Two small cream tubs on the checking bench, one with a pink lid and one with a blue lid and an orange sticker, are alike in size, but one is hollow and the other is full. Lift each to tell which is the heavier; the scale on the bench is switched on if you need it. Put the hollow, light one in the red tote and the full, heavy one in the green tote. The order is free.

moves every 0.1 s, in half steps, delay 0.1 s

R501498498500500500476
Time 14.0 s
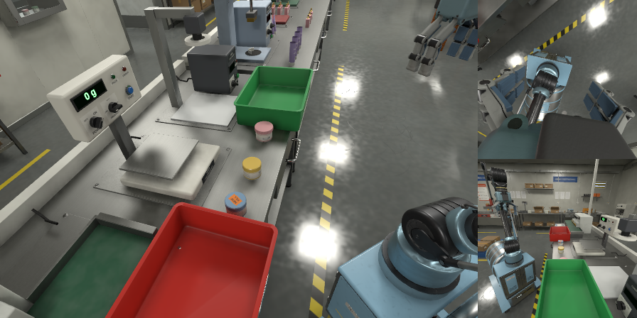C542 R604566391501600501589499545120

R493504502500502500500
R480512513500506500500
R461524526500510500500
R443536540500514500500
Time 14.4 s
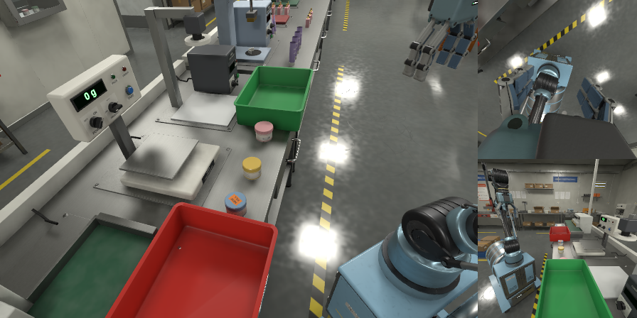C542 R602568392501600500590499543096

R428546549500518500500
R420550553500520503500
R418552553500520503500
R418552553500520503500
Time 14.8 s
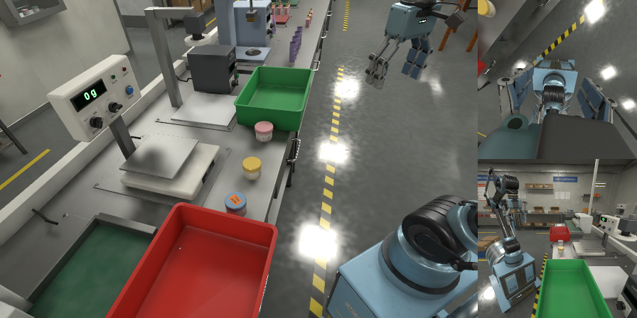C542 R588577402501600500595499532096

R416552555500520503500
R418552556500520503500
R418552556500522500500
R418550556500522500500
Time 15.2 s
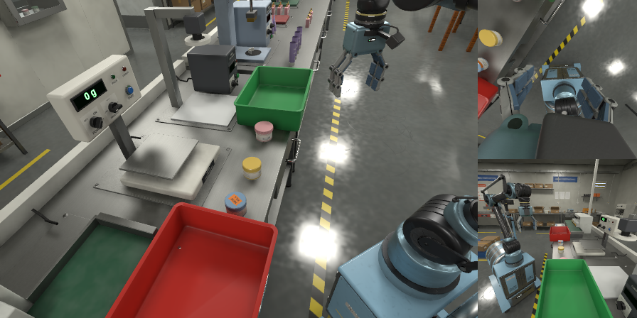C542 R571588414501600500598499518096

R416550555500520503500
R418550556500520503500
R418552556502520501500
R418552556502520501500
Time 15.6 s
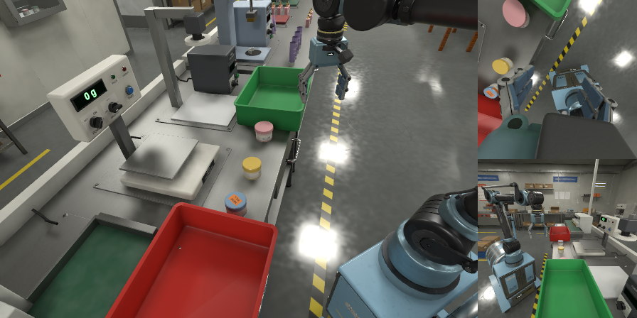C542 R553599426501600500600499503096

R416550555500520503500
R418550556500522503500
R418550556502520501500
R418550556502520501500
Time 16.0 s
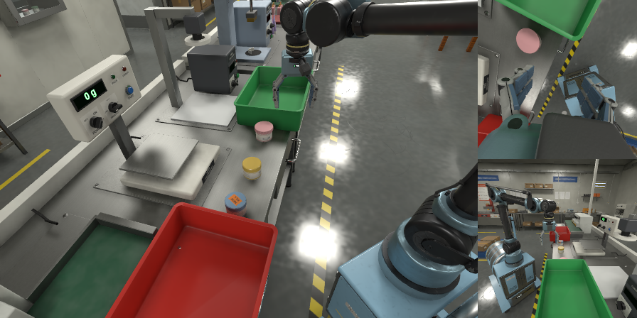C542 R533612439501600500599499485096

R419548554500520503500
R424546551499520502500
R439538542500516500500
R454528531502510501500
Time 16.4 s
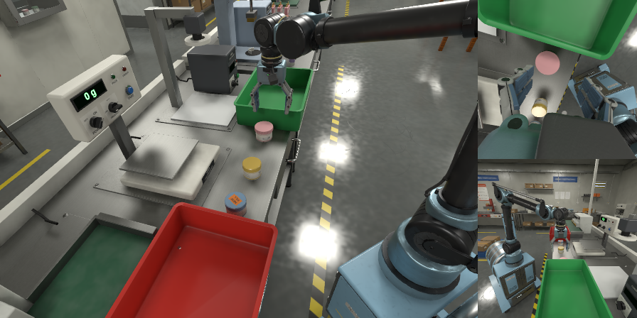C542 R517623450501600500596499471096

R476514515502506501500
R491502506
hold
hold
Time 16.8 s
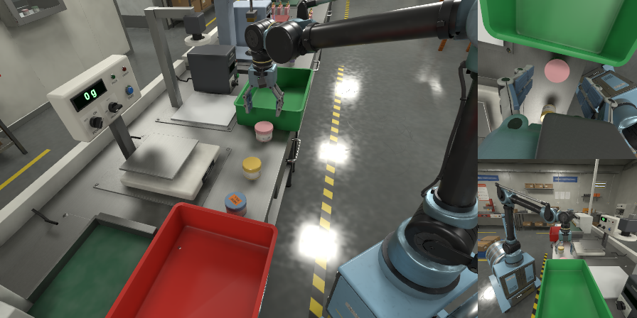C542 R512626454501600500595499468096

hold
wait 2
R502496497
hold
R501496496
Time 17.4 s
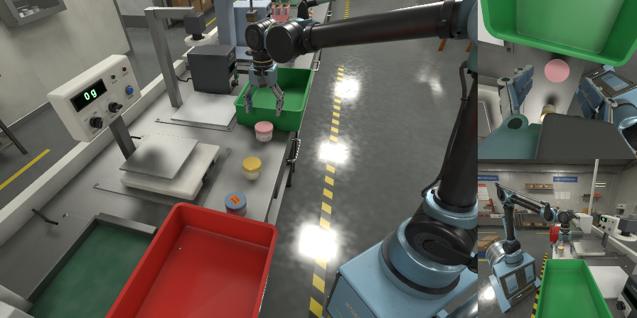C542 R512625453500600500595500468096

hold
hold
R501512498
R502530497
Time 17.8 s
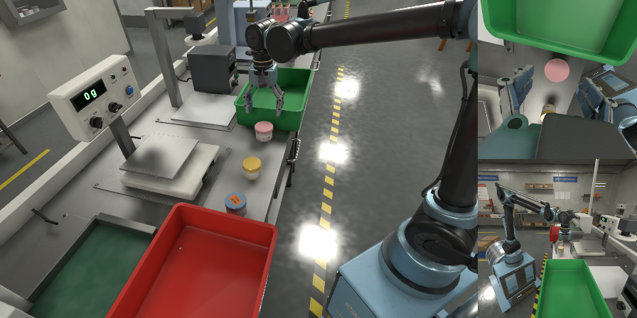C542 R512625453500600500595500468096

R502552497500498500500
R501566496
R500568497500498500500
R501558498
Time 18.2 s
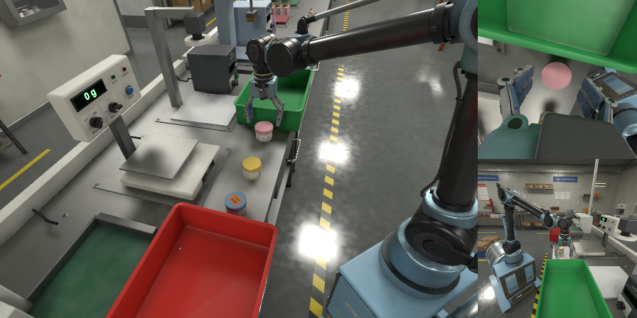C542 R512638453500600500595500469096

R501540498
R501526498
R500512497
hold
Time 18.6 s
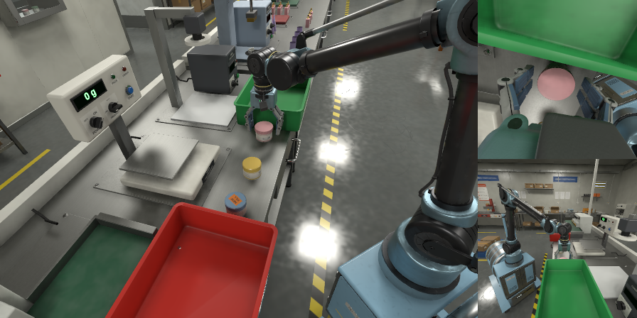C542 R512646453500600500595500469096

hold
R501496498500500500467
hold
hold
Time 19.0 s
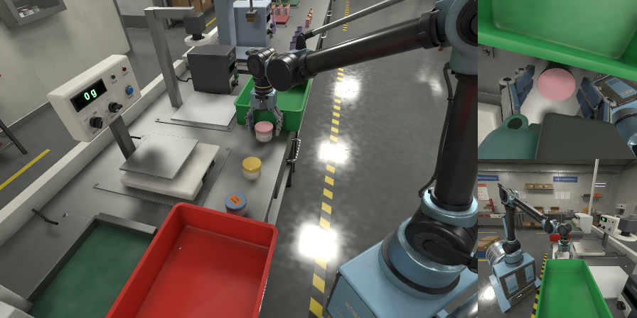C542 R512646453500600500595500469086

hold
hold
hold
R498482499500500500495
R494464495
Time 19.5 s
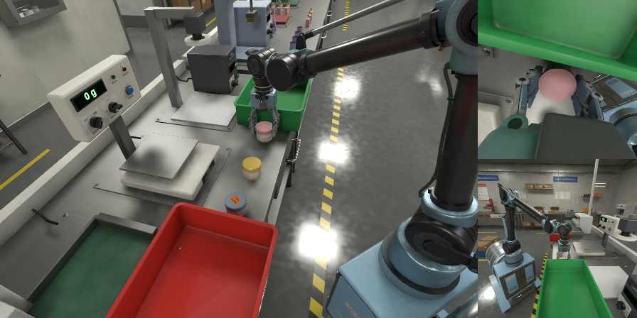C542 R512646453500600500595500469066

R472448484
R449440472
R427444460
R416452455
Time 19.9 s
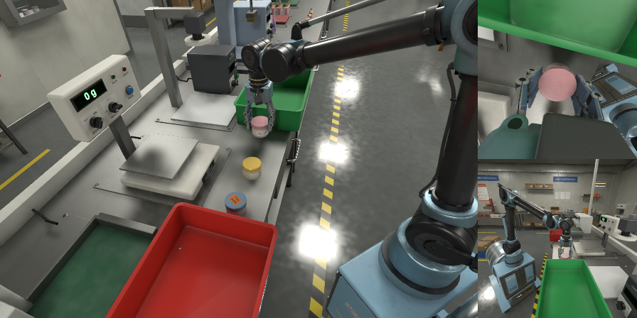C542 R507637450501600500595499469066

R410460453
R412464451
R410468450
R407470450
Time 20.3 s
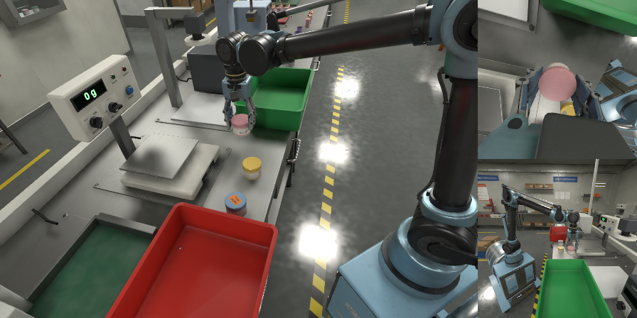C542 R489628441501600500595499469066

R407472450
R407472450
R406474449
R406476449
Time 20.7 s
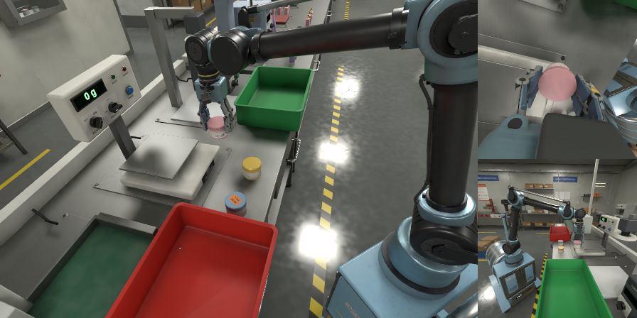C542 R469622430501600500595499469066

R406480449
R406482449
R404486451
R404492451
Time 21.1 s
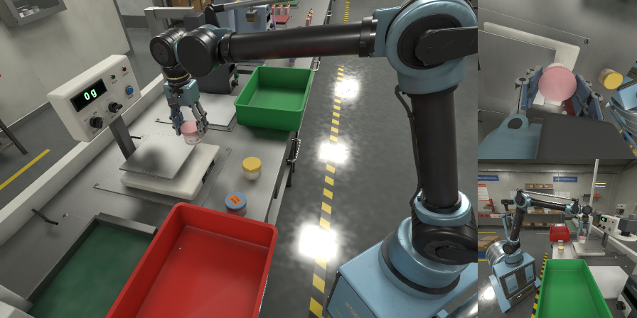C542 R452619421501600500595499469066

R409504452
R416516455
R438532466
R463544480
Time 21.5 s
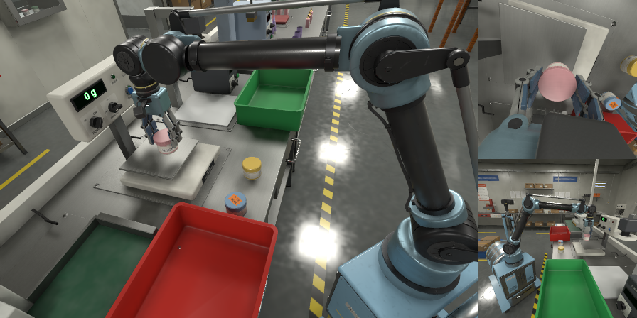C542 R431619410501600500595499469066

R484542491
R496532495
R501518498
R501508498500500500526
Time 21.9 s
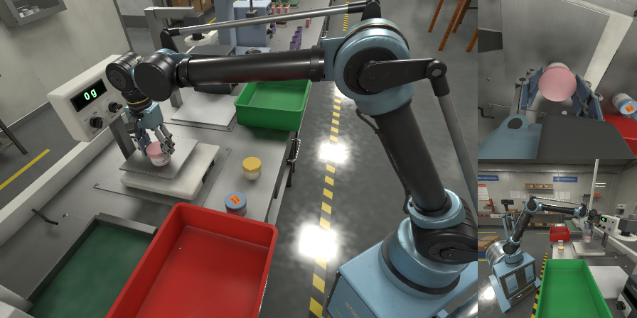C542 R425627407500600500595500469066

R501502498
hold
hold
hold
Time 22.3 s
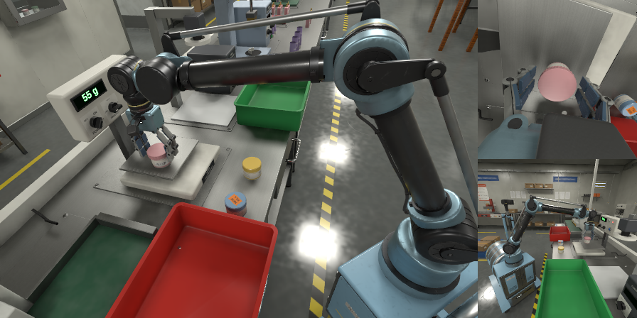C542 R425629407500600500595500469089

hold
R502480497
R506462495
R527448480
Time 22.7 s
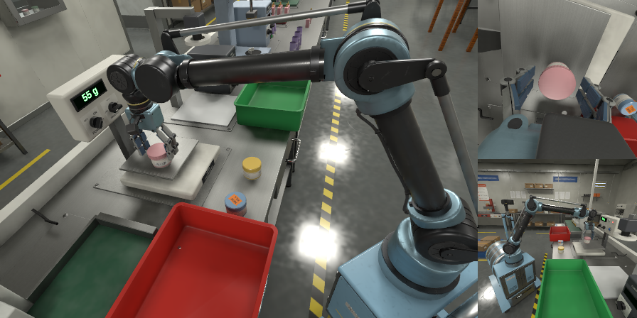C542 R426627407500600500595500469092

R552446464499500502497
R574454448496500502500
R584472441493500502500
R591486436493500502500
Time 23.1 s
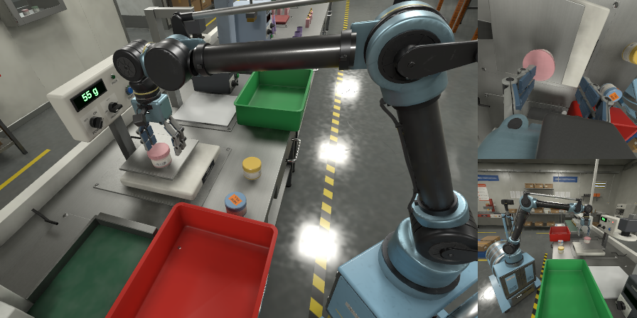C542 R437617399499600498595500469089

R592494434493500502500
R592498434492500501500
R592502434493500500500
R592504434493500500500
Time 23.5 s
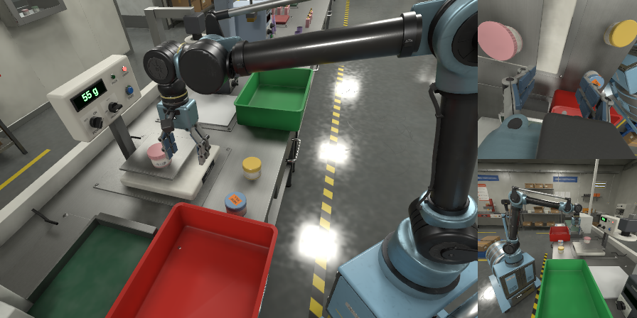C542 R456617386497600493595501469089

R592508434493500502500
R591516436492500501500
R588524436492500501500
R575538446493500500500
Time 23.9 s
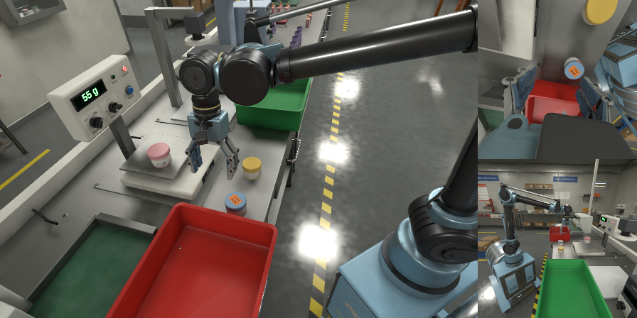C542 R475620373496599488595500469089

R560550457494500501500
R534550475494500501500
R513540490
R501522498
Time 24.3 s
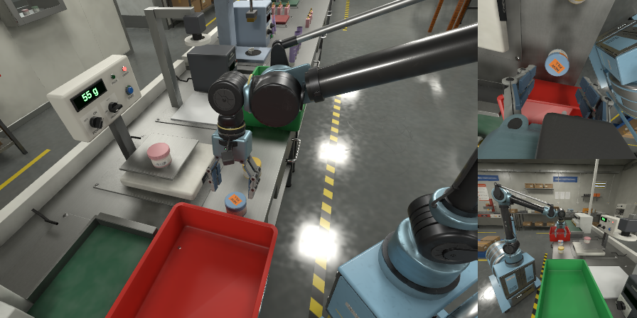C542 R486629366494599484595500469089

hold
hold
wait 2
R500500497
R498500499
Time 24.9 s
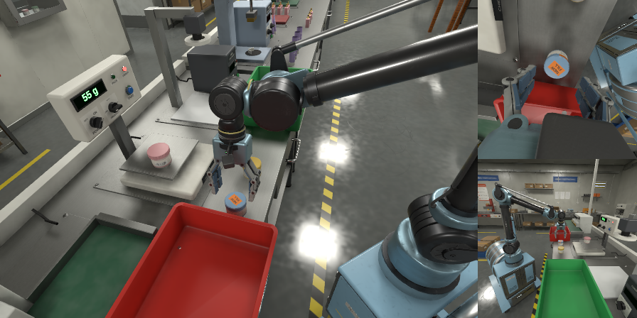C542 R486631366495599484595500469089

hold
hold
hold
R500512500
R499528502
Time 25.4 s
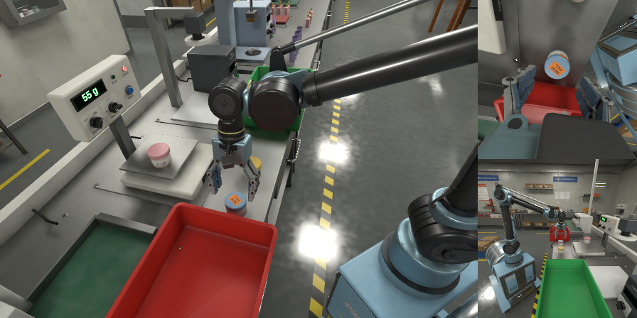C542 R485632366495599484595500469089

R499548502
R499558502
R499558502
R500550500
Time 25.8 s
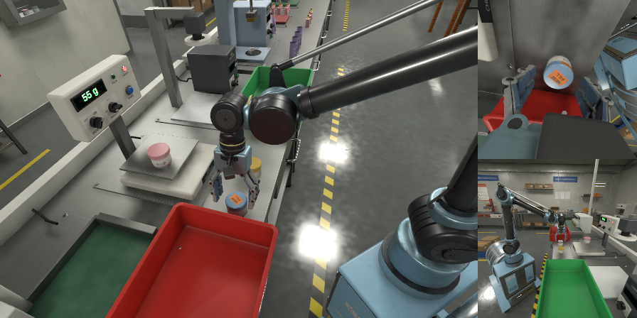C542 R485642367495599484595500469089

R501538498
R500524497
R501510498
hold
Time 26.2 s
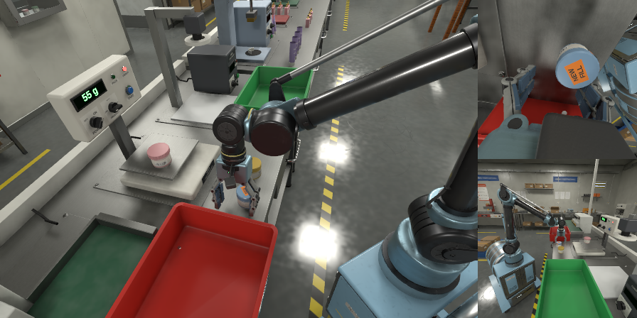C542 R485649367495599484595499469090

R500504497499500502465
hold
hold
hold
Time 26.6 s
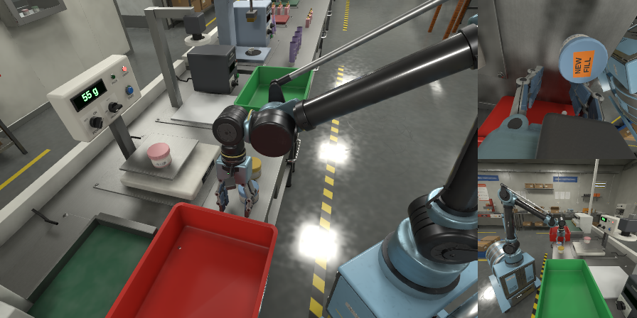C542 R485650367495599483595499469064

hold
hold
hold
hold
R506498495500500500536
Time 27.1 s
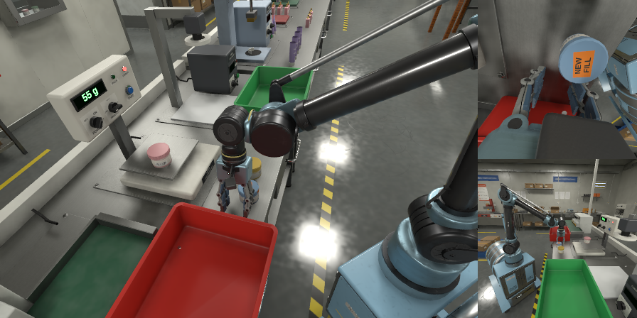C542 R485650367495598483595500469056

R513498490
R520498490
R522498494
R522498501
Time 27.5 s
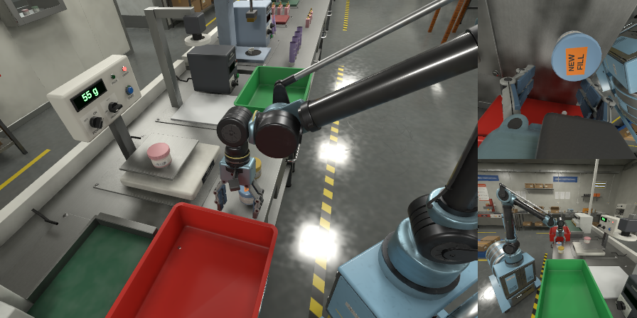C542 R488650366495598483595500469092

R518498509
R516496522
R515496534
R514498538
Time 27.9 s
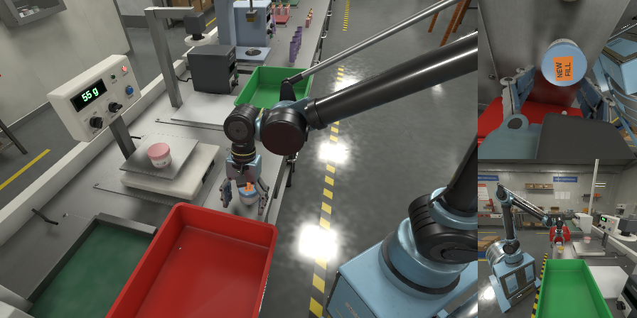C542 R491650370495598483595500469092

R514498535
R511498528
R507498520
R504498511
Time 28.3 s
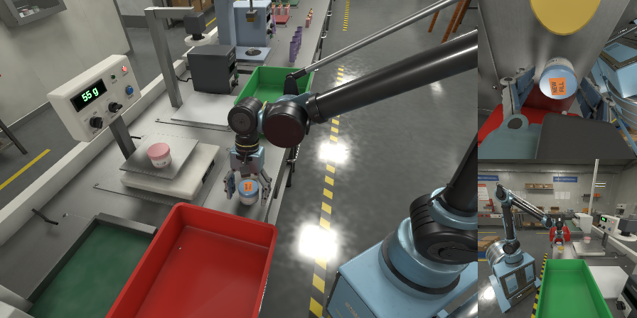C542 R494650377495598483595500469092

R504498505
hold
hold
R500498497502500501464
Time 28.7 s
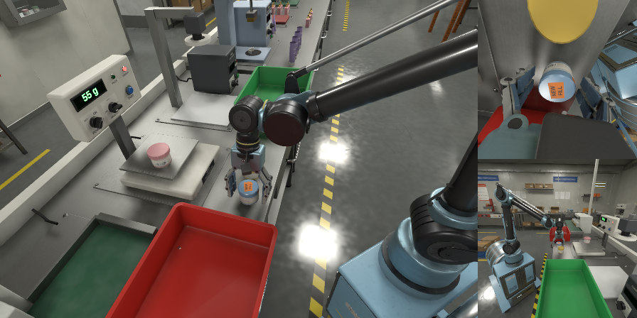C542 R494650378495598483595500469092

hold
hold
hold
hold
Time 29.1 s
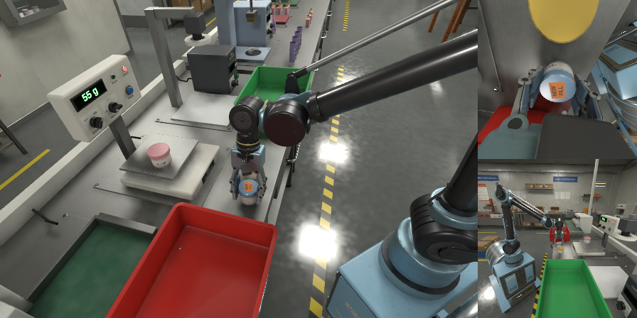C542 R494650378494598484595500469061

hold
R501498498500500500493
hold
hold
R501498498500500500504
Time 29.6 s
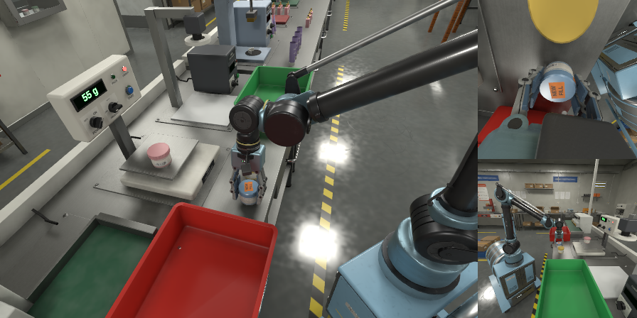C542 R494650378494598484595500469061

hold
hold
R498482499
R493462502
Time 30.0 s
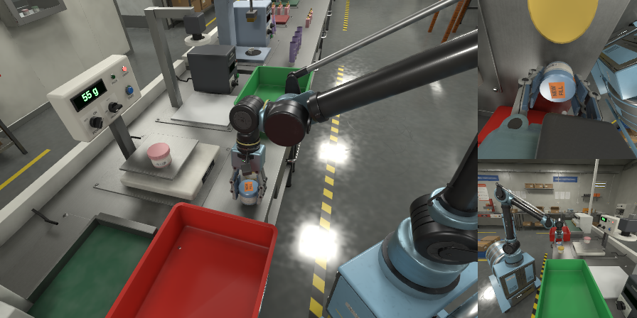C542 R494650378494598484595500469061

R479442514
R460432530
R442430544
R432436551
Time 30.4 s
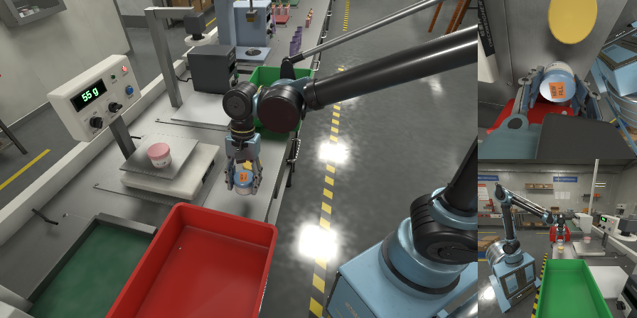C542 R490640381494598484595500469061

R428444556
R424448558
R423452560
R420454560
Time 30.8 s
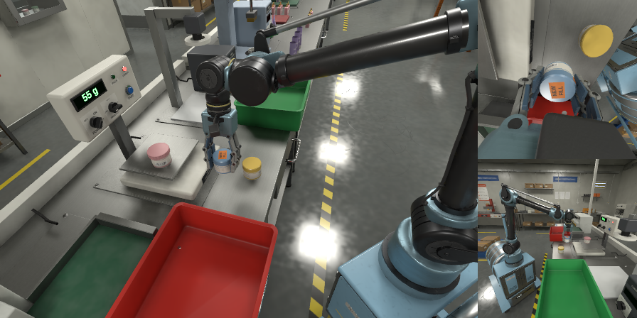C542 R475628393495598483595500469061

R420458560
R419460562
R419464564
R419470564
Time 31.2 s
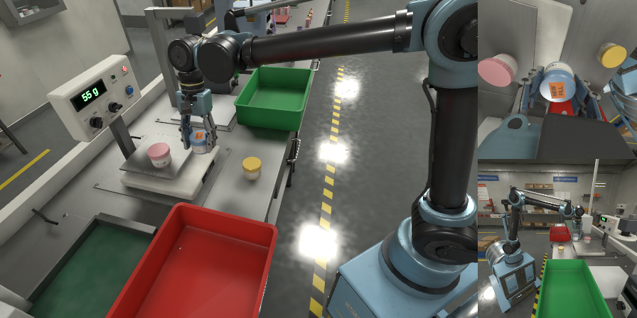C542 R458619406495598483595500469061

R416484565
R416498562
R426526555
R442550544
